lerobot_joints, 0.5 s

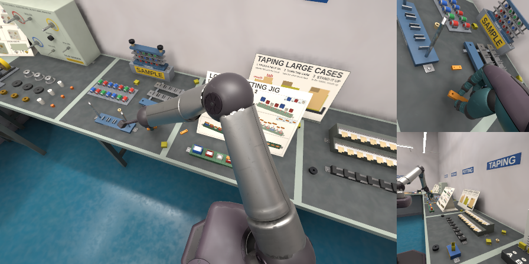R joints -46 55 26 82 101 -32 -96, 385 553 52, 0 0 -100, 80 61 0, 1, tips 15 35 125, 16 58 126, 6 44 71, -10 40 63, -21 39 57. Torso joints 719. Base. Head 20 57. Camera 8 181 741, 52 18 -84, 34 -94 0
{"j1.pos": -45.9, "j2.pos": 54.7, "j3.pos": 26.0, "j4.pos": 81.8, "j5.pos": 100.9, "j6.pos": -31.6, "j7.pos": -96.4, "grip.pos": 1, "thumb_x.pos": 15.0, "thumb_y.pos": 34.8, "thumb_z.pos": 124.5, "index_x.pos": 16.2, "index_y.pos": 58.5, "index_z.pos": 125.7, "middle_x.pos": 5.9, "middle_y.pos": 43.6, "middle_z.pos": 70.7, "ring_x.pos": -9.5, "ring_y.pos": 40.5, "ring_z.pos": 62.7, "little_x.pos": -21.4, "little_y.pos": 39.1, "little_z.pos": 56.7, "t1.pos": 718.5, "forward.pos": 0.0, "left.pos": 0.0, "turn_left.pos": 0.0, "pan.pos": 19.8, "tilt.pos": 56.7}

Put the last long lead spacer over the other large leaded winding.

{"j1.pos": -43.2, "j2.pos": 36.2, "j3.pos": 21.9, "j4.pos": 105.9, "j5.pos": 102.8, "j6.pos": -36.2, "j7.pos": -73.5, "grip.pos": 0, "thumb_x.pos": 15.6, "thumb_y.pos": 38.3, "thumb_z.pos": 123.8, "index_x.pos": 16.6, "index_y.pos": 55.2, "index_z.pos": 124.9, "middle_x.pos": 5.8, "middle_y.pos": 43.5, "middle_z.pos": 70.5, "ring_x.pos": -9.6, "ring_y.pos": 40.6, "ring_z.pos": 63.2, "little_x.pos": -21.1, "little_y.pos": 39.1, "little_z.pos": 57.1, "t1.pos": 718.9, "forward.pos": 0.0, "left.pos": -0.1, "turn_left.pos": 0.0, "pan.pos": 19.6, "tilt.pos": 56.7}
